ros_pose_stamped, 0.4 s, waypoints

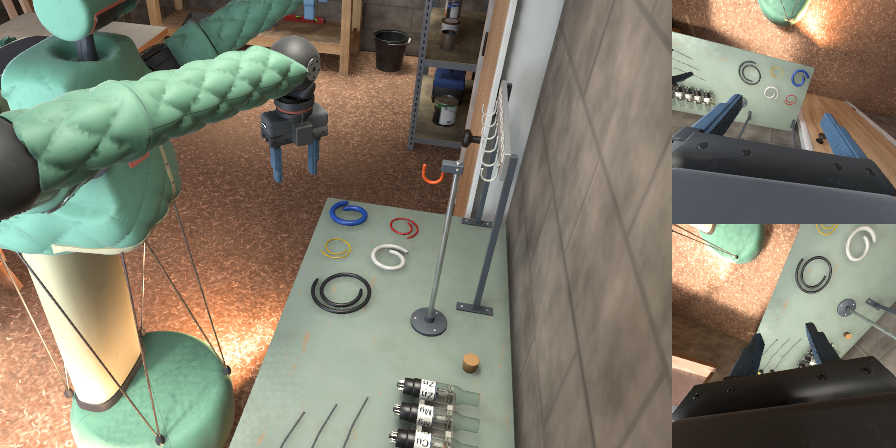R 562 -174 399, 0 0 -100, 78 63 0, 59. L 529 122 615, 0 0 -100, 0 100 0, 110. Camera 807 -1050 973, -15 78 -61, 98 21 3
right_pose: {position: {x: 0.5616, y: -0.1743, z: 0.3988}, orientation: {x: 0.431, y: 0.902, z: -0.001, w: 0.002}}
right_gripper: {position: 0.0590}
left_pose: {position: {x: 0.5292, y: 0.1220, z: 0.6149}, orientation: {x: 0.000, y: -1.000, z: -0.001, w: 0.001}}
left_gripper: {position: 0.1100}

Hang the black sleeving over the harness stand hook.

right_pose: {position: {x: 0.5671, y: -0.1247, z: 0.3286}, orientation: {x: 0.587, y: 0.810, z: -0.004, w: 0.000}}
right_gripper: {position: 0.0490}
left_pose: {position: {x: 0.5292, y: 0.1223, z: 0.6147}, orientation: {x: 0.000, y: -1.000, z: -0.001, w: 0.001}}
